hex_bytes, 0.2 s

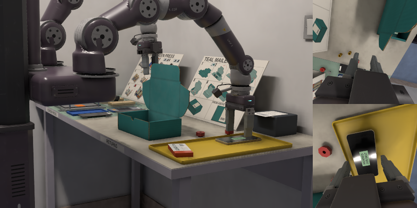R 283 310 1448, 0 100 1, 49 1 -87, 84. L -21 143 1786, 6 99 -9, -80 -1 -60, 34. Base. Camera 352, 0 15 99, 100 -1 0

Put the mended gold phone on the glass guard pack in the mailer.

80D81D8758008008001BA800800800800800800A2A800800800
